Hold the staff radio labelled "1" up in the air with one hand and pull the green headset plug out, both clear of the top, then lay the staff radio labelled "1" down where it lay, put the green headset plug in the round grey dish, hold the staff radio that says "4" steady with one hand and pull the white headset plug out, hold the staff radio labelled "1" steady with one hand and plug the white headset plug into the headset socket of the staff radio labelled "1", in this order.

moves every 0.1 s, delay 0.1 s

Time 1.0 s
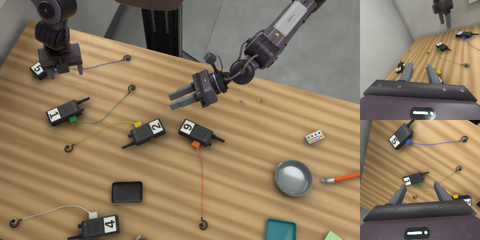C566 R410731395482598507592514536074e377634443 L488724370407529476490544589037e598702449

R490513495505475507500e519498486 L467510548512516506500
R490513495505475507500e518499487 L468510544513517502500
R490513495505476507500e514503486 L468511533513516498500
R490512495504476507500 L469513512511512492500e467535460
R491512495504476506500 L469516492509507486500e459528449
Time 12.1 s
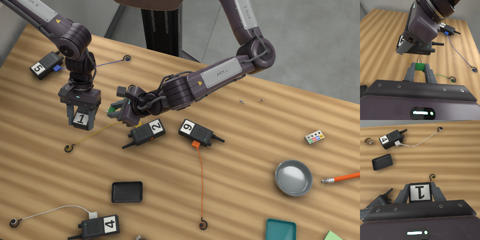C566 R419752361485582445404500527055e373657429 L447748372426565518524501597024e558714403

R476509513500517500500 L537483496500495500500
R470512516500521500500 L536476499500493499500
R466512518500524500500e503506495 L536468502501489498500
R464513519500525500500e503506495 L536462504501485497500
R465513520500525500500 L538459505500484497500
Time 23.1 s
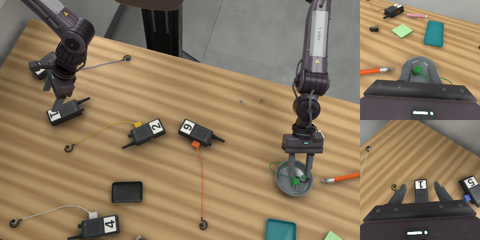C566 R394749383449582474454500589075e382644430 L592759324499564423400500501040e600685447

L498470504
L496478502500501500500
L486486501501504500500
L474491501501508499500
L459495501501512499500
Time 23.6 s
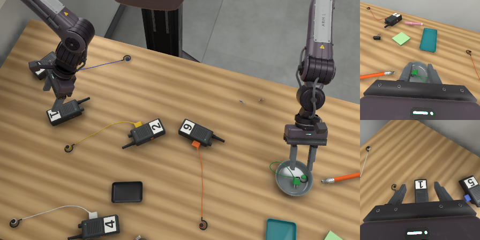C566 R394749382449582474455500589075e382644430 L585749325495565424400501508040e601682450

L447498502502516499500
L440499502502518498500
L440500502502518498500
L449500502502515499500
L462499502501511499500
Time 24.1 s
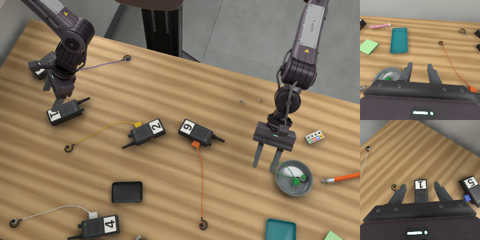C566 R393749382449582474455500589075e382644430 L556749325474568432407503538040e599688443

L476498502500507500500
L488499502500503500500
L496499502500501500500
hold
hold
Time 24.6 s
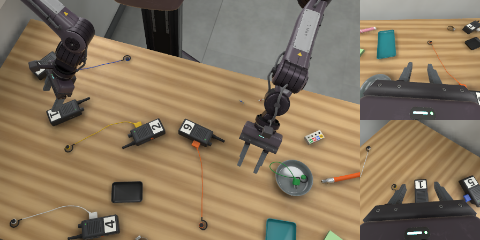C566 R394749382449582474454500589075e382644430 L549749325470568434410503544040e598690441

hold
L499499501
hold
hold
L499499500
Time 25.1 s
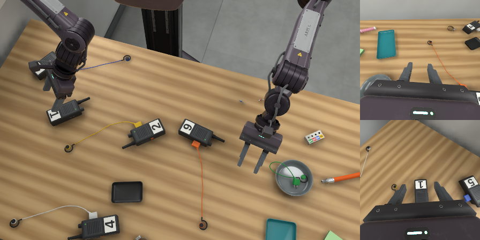C566 R394749382449582474454500589075e382644430 L549749325470568434410503544040e598690441

hold
hold
hold
B503501499
B510502496
B520504492
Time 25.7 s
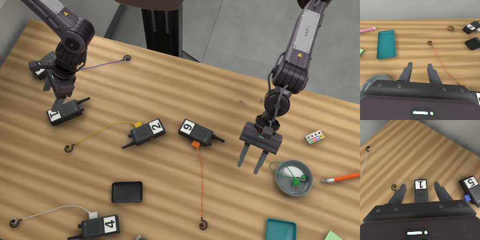C566 R393749382449582474455500589075e381644428 L549749324470568434410503544040e598690438

B530506488
L499501498 B538508485
B543509483
B545510482
B543509483
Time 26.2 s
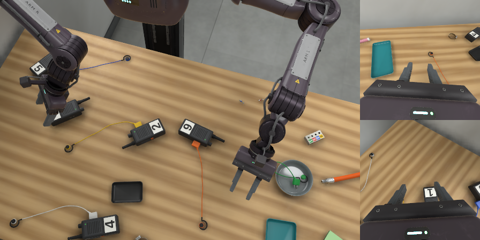C566 R388749366448582477460500591075e379644412 L540749300466569436413503549040e595690409

B539508485
B532507487
B524505490
B514503494
hold
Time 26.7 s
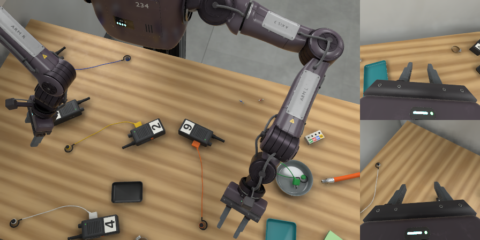C566 R382749352447582480464500593075e375644401 L531749278463569437415503553040e592689388

hold
hold
hold
hold
hold
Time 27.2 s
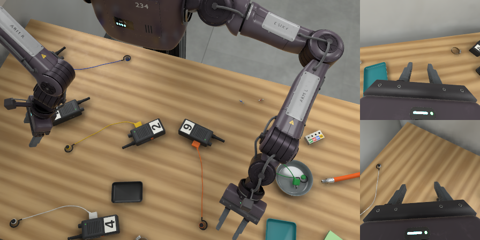C566 R382749353447582479464500593075e376644401 L531749279463568437415503553040e592690388

hold
hold
hold
hold
R502500497499497500463 L492500502500502500535
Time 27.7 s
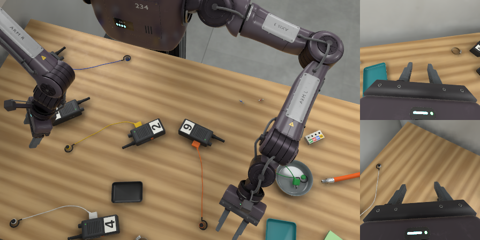C566 R382749352447582480464500593075e376644401 L531749279463568437415503553040e592690388

R507501492499494501500 L483501503500505499500
R513503485498488501500 L470501505501509499500
R519504478497483502500 L458502507502513499500
R524504473496478502500 L447504509502516498500
R528504469495475502500e504508492 L440505510501518498500
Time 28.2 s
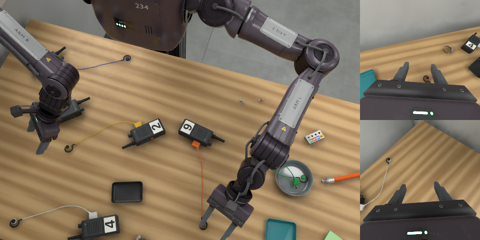C566 R390750344450580466445502584061e379645397 L515750281454570446425503567073e586696380

R530505468495474502500e495517492 L437505511501519498500
R530505468495474502500e487524494 L438505512502519498500
R530504468494475502500e484526497 L438504511502519498500
R531504468494474502500e483527499 L438505511502519498500
R531505469495474502500e484524501 L441505511502518498500
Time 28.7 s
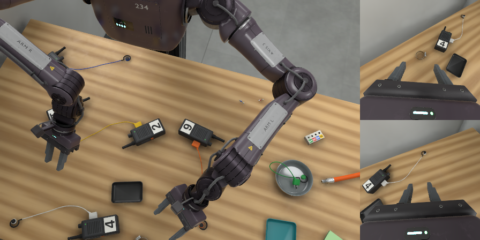C566 R407753325471574439412505547038e374657395 L481754286441574468454502589075e569703363

R531504469495474502500e487521501 L444505511502517498500
R532504469495474502500e490520500 L454506510502515498500
R531503470495474502500e493519499 L466509508501511499500
R528504474495476502500e493522499 L480515505500506499500
R524505479495480501500e493525499 L492518502
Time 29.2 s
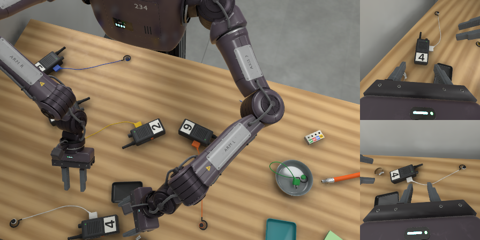C566 R424757308501568426400502500038e369667394 L455759290437576487480500598075e550705353

R517510486496486500500 L498515501500501500500
R510515492498491500500 L500510502
R505517497 L500505502
R501515500e500516498
R499510502e498516499
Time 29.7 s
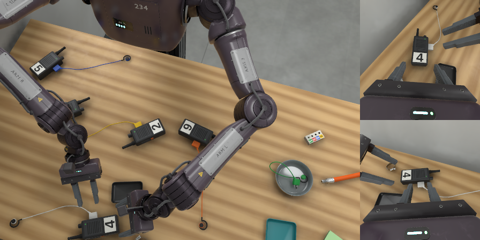C566 R431764302514565425402500482038e369676392 L454765290437577488482500598075e549706353

R499504502e497511502
R500500501
hold
R500499501
hold
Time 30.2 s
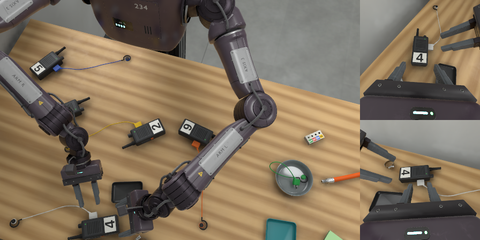C566 R431766302514564425402501482038e368679393 L454765290437577488482500598075e549706353

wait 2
L497502501
L494506500
L489513499
L485517498
R500502500 L483518498
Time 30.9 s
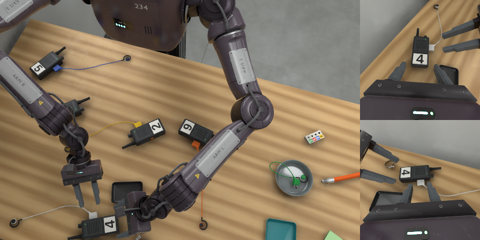C566 R431766302514564425402501482038e368678393 L451770289437577488482500598075e544708352

R500505499 L485516498499499500460
R499510498 L491511499500499500460
R499513497 L496505500500500500460
R500513495
R501511492 L500499502500500500460
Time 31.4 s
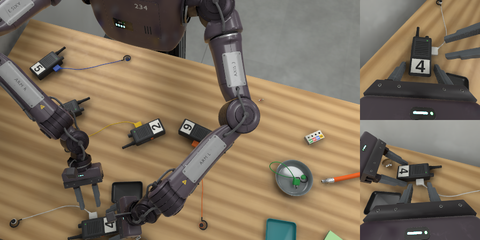C566 R431771300514565425402501482038e370682391 L445776288437577488481500598064e539710351

R502509491 L500499502500500500460
R502506492 L500499501500500500490
R502504494 L500499502500500500490
R500503495 L499499503500500500490
R500502497
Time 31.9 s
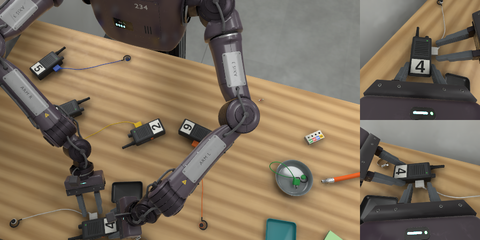C566 R431775296514565425402501482038e373685389 L445776287437577486480501598055e539710351

hold
hold
R500502499500499500462
hold
hold
R500501499
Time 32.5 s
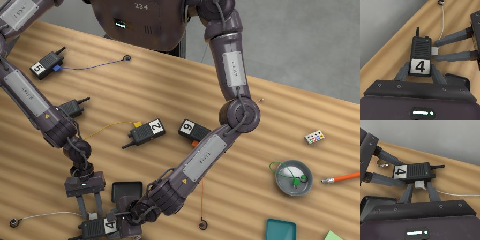C566 R431776296514565425402500481026e373685389 L445776287437577486480501598055e539710351

hold
hold
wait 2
L500499503
R500501500 L500499502
R500502502500501500500 L501499500
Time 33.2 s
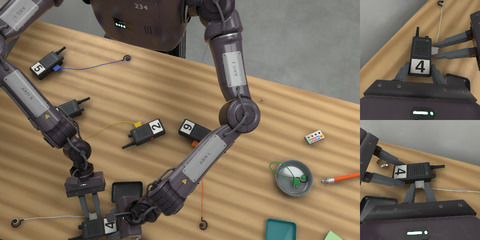C566 R431776296514565425402500481024e374685389 L445776287437577486480501598055e539710351

R500503503 L501499499500500500500
R500503505501501499500 L502499498
R500504507 L502499498500498500500
R500505510501502500500 L502499497
R499505513502502500500
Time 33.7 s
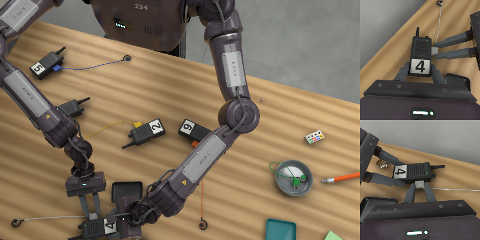C566 R432776296512564424401500484024e374686389 L445776287437577488482501598055e538710351

R499506514
R499506515503501500500
R498505516
R497504516502499500500 L503499493
R497500513501497500500 L502499496500496500500
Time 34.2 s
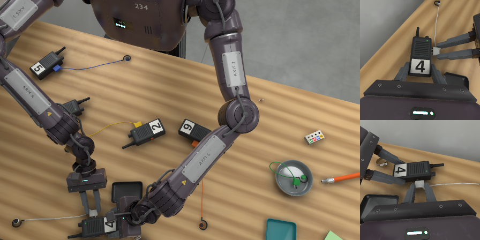C566 R431777301511565425401500485024e372685390 L446776287437577487481501598055e538710351

R497493505499497500500 L498499504
R498494503499497500500 L498499505500501500500
L499499505
L500499503500501500500
hold
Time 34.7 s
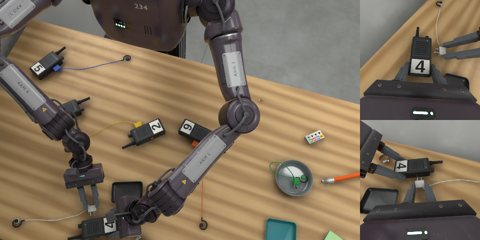C566 R430775302514564425402500482024e369684392 L445776288437577488481500598055e539710351

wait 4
L501499502
hold
hold
hold
R498496506 L500499501500500500514
R497492513e490499507
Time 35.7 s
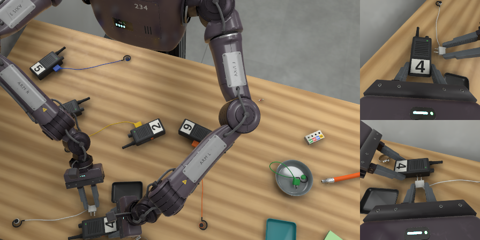C566 R430775302514564425402500481024e369683392 L445776288437577488481500598055e539710351

R496485522e482499514
R496478528500498500500e479494520
R500471527501493500500e481485520
R506465521501489500500e486479517 L501498501
R513457517501484501500 L504496501
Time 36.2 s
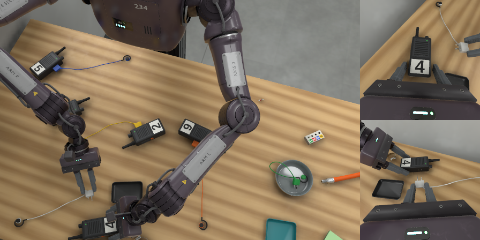C566 R429763314520565426403500475024e359677402 L445776288437577488481500598069e539710351

R518449516502479501500 L507492502
R520445516502476501500 L511485504
R520443517502476501500e496471517 L514477505
R519443517502476501500e500472514 L515467504
R518445516502477502500e502475511 L513460504
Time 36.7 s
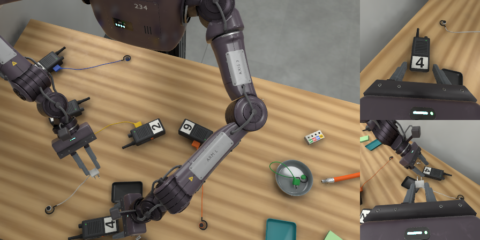C566 R439735323545567442421500438024e354661413 L451768289437577488481500598069e547707352

R515449513502481501500e504480507 L510457503
R511454510502486501500e505481505 L507461502
R507457507501491500500 L503474502
R507458505500494500500 L502487502
R514469509500494500500 L501494501
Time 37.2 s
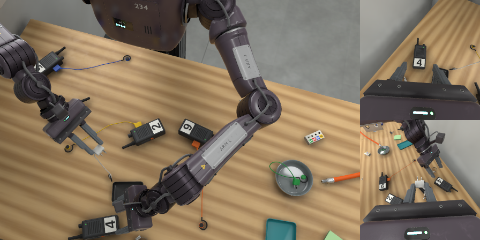C566 R445709329558569458441500419024e356652417 L455750290437577488481500598069e551700352

R525480513500492500500 L500497501
R539489519500487500500
R549496524500483500500
R552500527500482500500e520493478
R550499526500483500500e522493478
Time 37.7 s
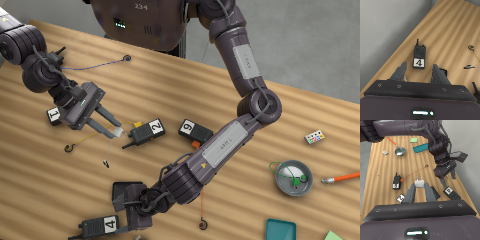C566 R465701338566570473462500408024e364647410 L455749290437577488481500598069e550700352

R541499522500486499500e519496481
R529499516500489499500e514499485
R515499510
R505499505500498500500
hold
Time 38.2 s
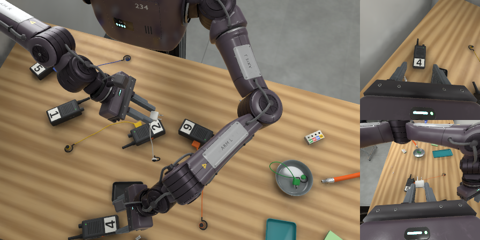C566 R481701347571570486481500402024e371645404 L455749290437577488481500598069e550700352

hold
hold
hold
hold
R499500501
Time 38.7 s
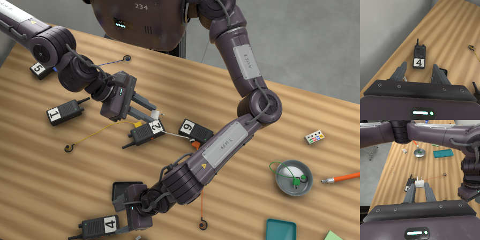C566 R481701347571570487481500402024e371645404 L455749290437577488481500598069e550700352

hold
hold
hold
hold
hold
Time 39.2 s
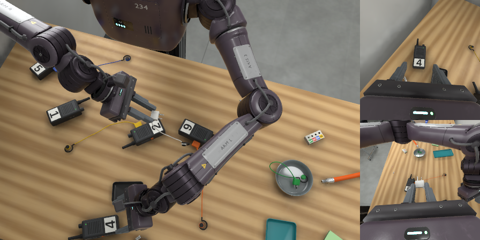C566 R481701347571570487481500402024e371646404 L455749290437577488481500598069e550700352

hold
hold
hold
hold
hold
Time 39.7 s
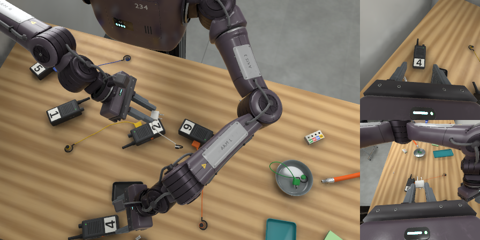C566 R481701347571570487481500402024e371646404 L455749290437577488481500598069e550700352

hold
hold
hold
hold
hold
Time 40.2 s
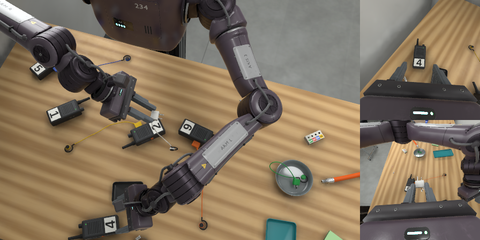C566 R481701347571570487481500402024e371646404 L455749290437577488481500598069e550700352

hold
hold
hold
hold
hold
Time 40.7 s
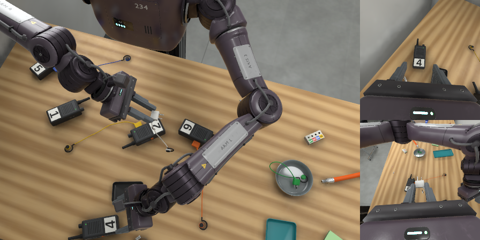C566 R481701347571570487481500402024e371646404 L455749290437577488481500598069e550700352

hold
hold
hold
hold
hold
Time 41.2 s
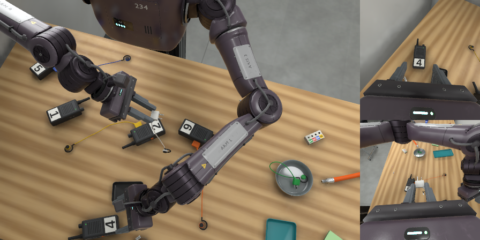C566 R481701347571570487481500402024e371646404 L455749290437577488481500598069e550700352

hold
hold
hold
hold
hold
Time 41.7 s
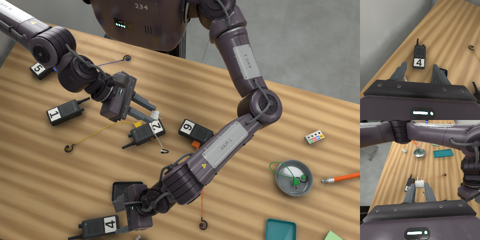C566 R481701347571570487481500402024e371646404 L455749290437577488481500598069e550700352

hold
hold
hold
hold
hold
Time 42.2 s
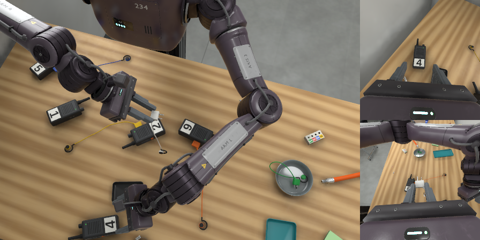C566 R481701347571570487481500402024e371646404 L455749290437577488481500598069e550700352

hold
hold
hold
hold
B499501500
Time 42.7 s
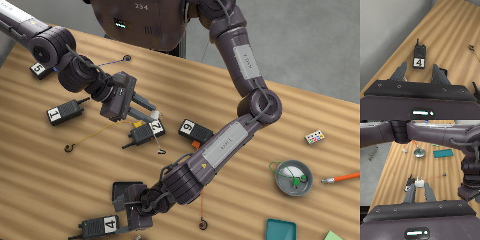C566 R481701347571570487481500402024e371646404 L455749290437577488481500598069e550700352

B492505500
B481513500
B469521500
B459527500
B454530500
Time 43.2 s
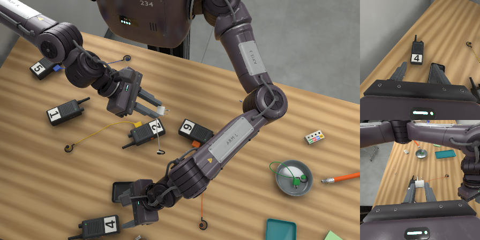C566 R489701354571569487481501402024e382645414 L463749297437577488481500598069e563700362

B454531500
B458528500
R496501497 L497502498 B465523500
R496500499500500499500 B475516500
B487509500
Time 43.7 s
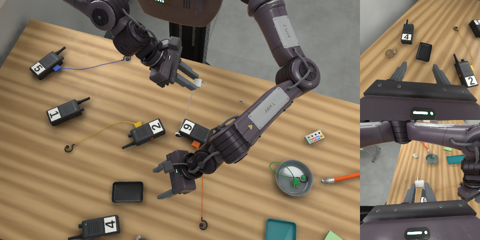C566 R512701373570570486481500402024e401646430 L485749316437576488481500598069e581700378

R496500500 B496502497
B500499489
B499500478
B497501468
B495501459
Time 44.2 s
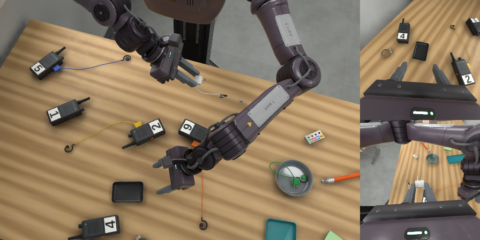C566 R507702373570569483476501403024e399646438 L478749318436577491486500599069e576700375

B494501450
B493502442
B492502436
B492501430
B492501426
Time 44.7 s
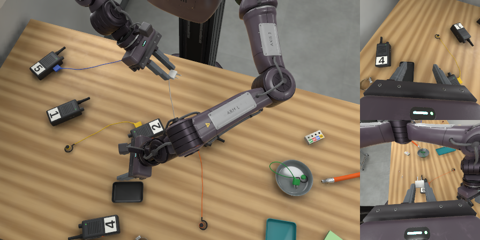C566 R487701379565569468456500410024e395646467 L447749331436577505508500600069e552700365

B492502424
B491502423
B491502423
B492502425
B492502429
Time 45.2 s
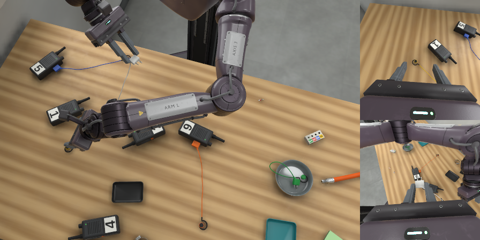C566 R461701394553569451432500427024e399646504 L409749359440577523537500593069e519700361

B492502434
B493502440
B495501447
B495501456
B496501465
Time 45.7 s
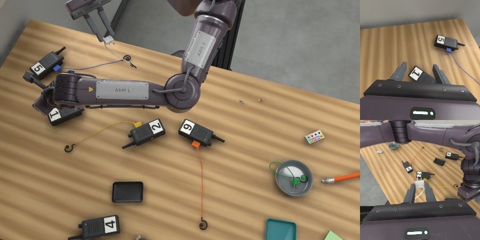C566 R445701410540569440416500445024e409646530 L386749389447577537557500582069e495700364

B497500475
B499500485
hold
hold
hold
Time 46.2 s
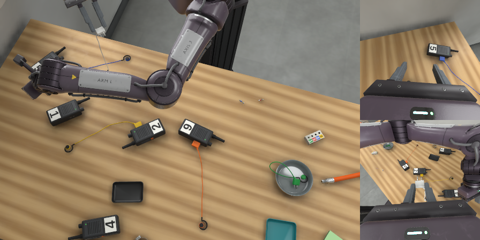C566 R441701415536569437413500451024e412646536 L380749398450577540563500578069e489700365

hold
hold
hold
hold
hold
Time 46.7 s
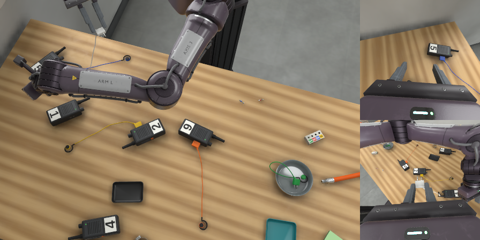C566 R441701415536569437413500451024e412646536 L380749398450577540562500578069e489700365

hold
hold
hold
hold
hold
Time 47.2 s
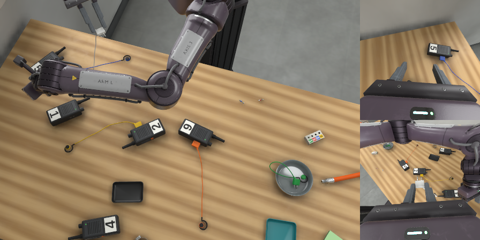C566 R441701415536569437413500451024e412646536 L380749398450577540563500578069e489700365

hold
hold
hold
R501507501 L501500500500498499506
R502517502 L502501498499495496500
